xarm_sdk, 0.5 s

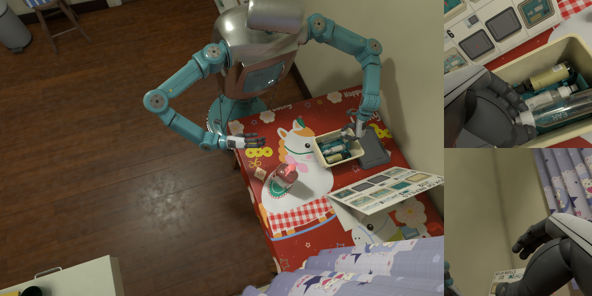R 452 -176 976, 7 98 -17, 73 6 68, 49, tips 15 15 124, 21 78 125, 4 78 125. L 535 293 802, -32 -22 -92, -93 -13 36, 17, tips 16 -27 124, 21 -60 125, 4 -59 125. Base. Camera 834 -537 2061, -34 17 -93, 39 92 3
right.set_servo_cartesian([452.4, -175.6, 975.7, 104.4, -45.7, 165.3])
right.set_gripper_position(430)
right.move_thumb(15.0, 14.8, 123.9)
right.move_index(20.7, 78.2, 125.2)
right.move_middle(4.0, 78.5, 125.3)
left.set_servo_cartesian([535.0, 292.8, 801.9, 158.9, -9.0, -78.4])
left.set_gripper_position(152)
left.move_thumb(15.8, -27.4, 124.5)
left.move_index(21.2, -60.2, 125.1)
left.move_middle(4.4, -59.0, 124.8)
base.move(0.0, 0.0, 0.0)

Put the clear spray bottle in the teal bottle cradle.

right.set_servo_cartesian([452.5, -175.8, 975.9, 104.3, -45.7, 165.3])
right.set_gripper_position(431)
right.move_thumb(15.2, 14.0, 124.1)
right.move_index(20.3, 78.3, 125.2)
left.set_servo_cartesian([533.8, 291.1, 731.5, 158.5, -10.8, -77.9])
left.set_gripper_position(17)
left.move_thumb(18.1, -43.1, 120.2)
left.move_index(20.2, -47.5, 119.9)
left.move_middle(4.7, -56.6, 124.1)
base.move(-0.1, 0.0, 0.0)
